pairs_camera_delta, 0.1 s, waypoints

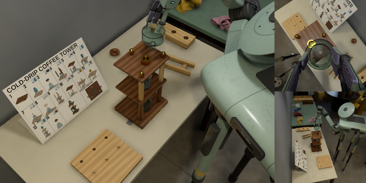R 68 -252 1073, -33 65 69, -25 -76 60, 55. Base. Camera 1156, 0 -62 -78

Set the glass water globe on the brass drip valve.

position x=-26 y=+40 z=-27 rotation rx=-0.5 ry=-3.2 rz=-3.2 grip=-12 | base forward=+0 left=+0 turn_left=+0.0
